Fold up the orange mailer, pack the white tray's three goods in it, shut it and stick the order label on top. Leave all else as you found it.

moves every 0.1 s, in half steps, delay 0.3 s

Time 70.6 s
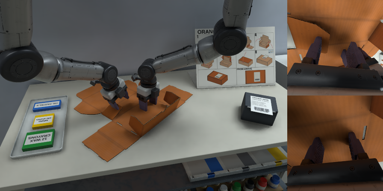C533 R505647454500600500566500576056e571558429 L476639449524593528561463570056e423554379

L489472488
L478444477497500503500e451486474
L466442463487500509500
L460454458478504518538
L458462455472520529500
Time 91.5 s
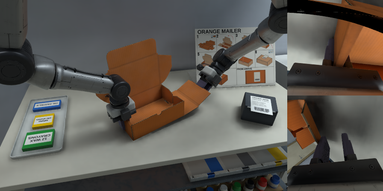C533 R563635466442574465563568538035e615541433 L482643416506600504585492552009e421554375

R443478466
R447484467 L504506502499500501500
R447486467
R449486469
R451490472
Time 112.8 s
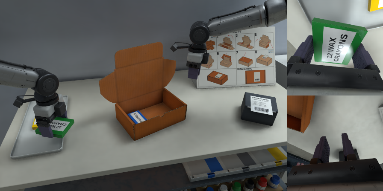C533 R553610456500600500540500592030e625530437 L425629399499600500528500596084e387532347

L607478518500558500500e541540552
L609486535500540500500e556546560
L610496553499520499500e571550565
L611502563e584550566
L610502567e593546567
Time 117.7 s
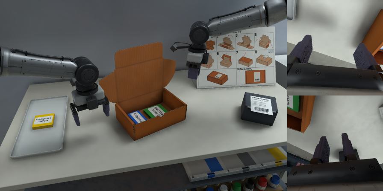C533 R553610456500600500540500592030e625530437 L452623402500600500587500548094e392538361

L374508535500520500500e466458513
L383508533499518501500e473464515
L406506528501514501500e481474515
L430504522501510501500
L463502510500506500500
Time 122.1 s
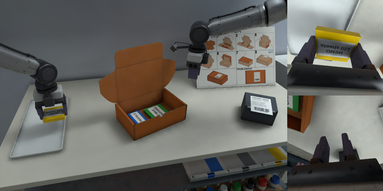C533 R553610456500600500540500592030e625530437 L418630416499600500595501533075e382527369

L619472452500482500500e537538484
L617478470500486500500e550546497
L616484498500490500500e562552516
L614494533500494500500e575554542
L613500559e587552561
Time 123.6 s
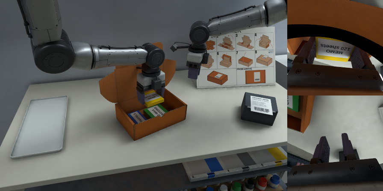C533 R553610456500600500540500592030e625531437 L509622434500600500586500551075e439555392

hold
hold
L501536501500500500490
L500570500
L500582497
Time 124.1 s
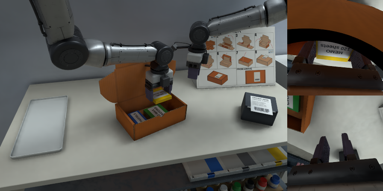C533 R553610456500600500540500592030e625531437 L515622437500600500586500551075e448555396

L500576500
L499550501
L500522500501500499510
L500508500
L500502500500500500500
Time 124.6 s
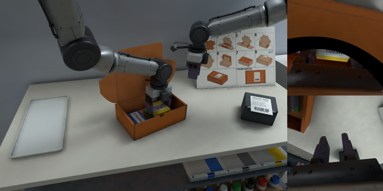C533 R553610456500600500540500592030e625531437 L515640437500600500586501551075e456555396

hold
hold
hold
hold
hold
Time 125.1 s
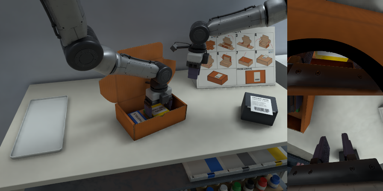C533 R553610456500600500540500592030e625531437 L515642437500600500586500551085e458555395

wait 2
L497464497e472500502
L493426496500500500460e445500500
L480404491500506500460e431498496
R497496500500498500500 L469398482500514500460e422496496
R489476497500484500500 L449408466499530501500e407490494
R479452495500466500500 L428420452499546501460e394482495
R469434493500452500500 L416428445499554501460e387472493
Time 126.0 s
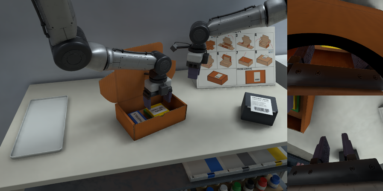C533 R553610456500600500540500592030e625530437 L514628436500600501587499550085e448555395

R463426493500446500500 L414430443499558501467e388464495
R467436500498448507500 L414430443499558501500e391456495
R474456510495452518500 L415432448500558500500e395448494
R481482526492460529500 L422442466503562497500e404442500
R487502536487466539500 L431456491507564496500e413436507
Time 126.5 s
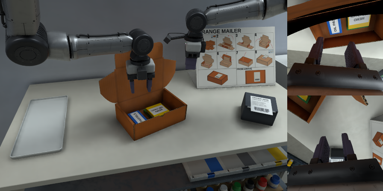C533 R547596455500600500508500600030e624528443 L495606424500600501599500511045e420549393

R490510545484470545500 L439468519512566492500e422432513
R493512548484472548500 L446478536515568489500e430432513
R493514548486472546500 L451482541516566488500e437432512
R496512542486474543500 L455482537516562488500e445432508
R495510535490480536500 L464484531513552491500
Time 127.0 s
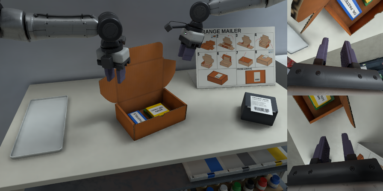C533 R542592462473595487470505595030e628519450 L476592418505600506589498454030e395533394

R496506525493486528500 L472488523509538492500
R500504514495492515500 L485494514504520496500
hold
hold
hold
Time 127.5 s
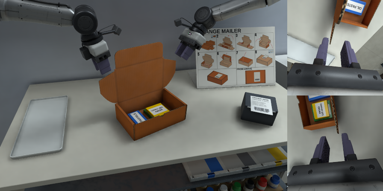C533 R540595472446578468450500587030e627518453 L465587427520597512554500416030e382517396

R482520492499500499500 L504528504499500499500
R468540486496500496479 L507554510496500496479
R464546482 L508558509
R472538485499500499470 L510546507500500500470
R486522491 L508526503
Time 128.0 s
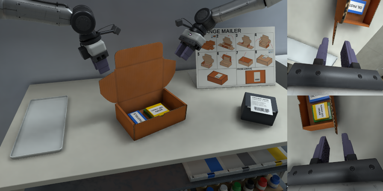C533 R539596473445577467449500586030e625520453 L464590428521597512551499414030e382517396

R496508496 L503508500
hold
hold
hold
L500500500
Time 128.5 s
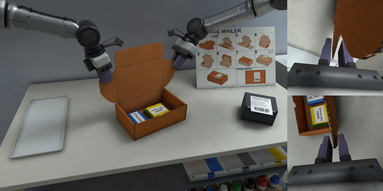C533 R533605469446577465449503586012e619527453 L466600430522597511551498414014e386522397

hold
R501498499501502501500 L501500499500496500500
R506498489503518503500 L504500493501480501500
R511500479504538502500 L509500486503462503500
R511502471503556500500 L516502482503446503500e515538464
R510500469501564501500 L518500484501436501500e522542463
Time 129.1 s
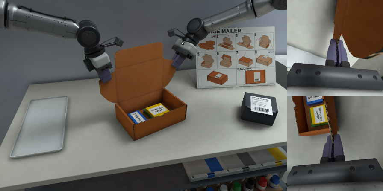C533 R533605469446577466449502586002e620527452 L466600430522597511552498415002e386522397

R502500468500566500500 L519500488500432500500e528546463
R497500467501564501500 L520502489500434500500
R493502466501564504500e498554343 L520502489503436500500
R490504463503568506500e470564304 L524502491504432502500
R489504459504574507500e440558290 L529504492507426502500
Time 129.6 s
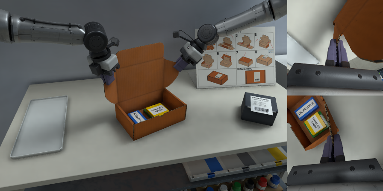C533 R535604462436577498497500600002e629525439 L470599426512597522587500451002e391532387

R486504461505572509500e420542306 L530504494508428500500
R484506468507566510500e405528334 L527504497508436500500
R482506475508560512500e382516345 L524506499511442500500
R487512474514552517500 L524510491520448503500
R493520469523544522500 L528516480529456508500
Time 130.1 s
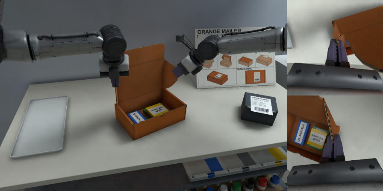C533 R533605452446574541559498581002e619540389 L476600423494596529599502515002e405546377

R505530465533530527500 L528526471539470515500e555528465
R511536465540514528500 L527532464545486521500e548522469
R514540471543504528500 L524536464544496524500e545516472
R512540478539502524500 L521536467540500523500e545514477
R509534486533498518500 L514532476532504522500e537512487
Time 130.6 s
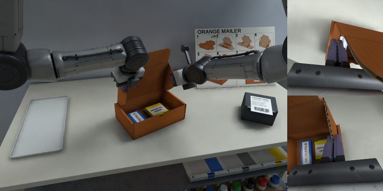C533 R531610445459554573588501548002e585539352 L483603420472586543583499556002e421555368

R509528492528494512500 L508526482523508522518e527508494
R506516497517494506500 L505516490512508513500
R503506500
R500500500500500500500
R500500500
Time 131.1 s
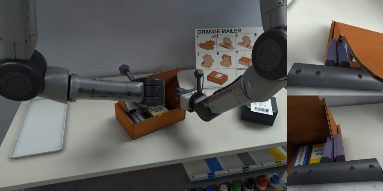C533 R534619439451516586587502549002e573544356 L487612412457558569584498554002e431558363

hold
L500500497
L503500494501498501500
L507496488504498502500
L523474460504500502500
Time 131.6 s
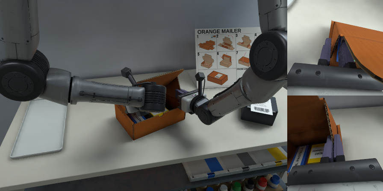C533 R534620439450514586587501550002e573545357 L487613412457556571585498552020e432558363

L536450425500504503538e518500428
L538436412491508503500e516494394
L529432423483510499500e508486388
L518440461465522495500e485484432
L511454495445536491500e466490488
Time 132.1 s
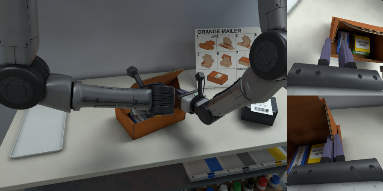C533 R534620439450514586587501550002e573545357 L493605401457555572586500551020e435559356

L508460517435544489500e462496527
L508462523430548486500e472502549
L509460522427550486500e484506562
L508460520430550489500e502510572
L517464536444554495500e517510600
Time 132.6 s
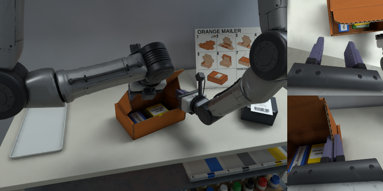C533 R534620439450514586587501550002e573545357 L498592395481585549597509522052e431556344

L531474556460560502500e530508623
L545486584481566509500e545500639
L559496601500570514500e553488645
L564504607509570516500
L562508601511568515500
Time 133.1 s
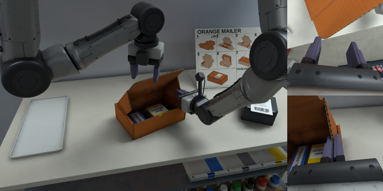C533 R534620439450514586587501550002e573545357 L503583406497600505594504466058e432558367

L552508582509558513500
L542506565507544510500
L524504538504526504500
hold
hold
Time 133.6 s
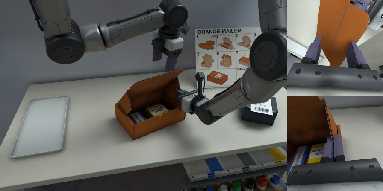C533 R534620439450514586586501550002e573545357 L519584431489598516557519420058e445552401

hold
hold
R500500500501498499500 L499516501500502500500
R500500500502498496500 L499530499
R500500500503498497500 L502532490
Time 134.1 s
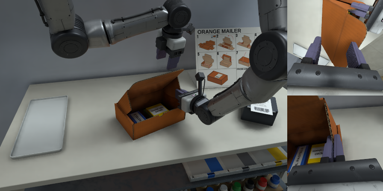C533 R534620439450514586587501550002e573545357 L521584434489598518550521416058e447550406

L508528482
L511534479499500499500
L509542480
R499500501499500499500 L506548486494500497500
L503552494492500497500
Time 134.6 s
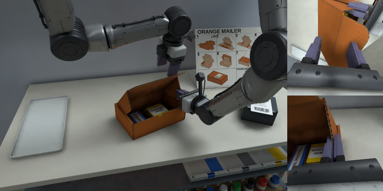C533 R535620439449513585586499551002e574545357 L522591432490598518549520416057e447551403

L497548503489500494500
L494542508489500494493
L493532510503500503500
L493522510521500511488
L494516508532500517500e510498505
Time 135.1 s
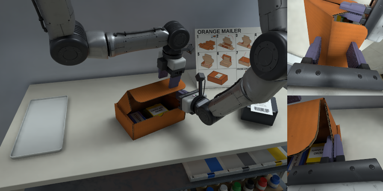C533 R535620439449513585586499552002e574545358 L523603431494599510550512414058e448553400

L493510510532500519500
L494506505521500513500
L497504503504500502510
L500500497474500486500
L503494492449500471516
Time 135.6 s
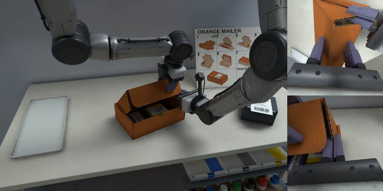C533 R534620439449513585586499551002e573545358 L522607433483594529547534418046e450553400

L503490489440500465500
R500500497500500500514 L503488492447500470500
L502492496469500482500
hold
L503500497499500499500
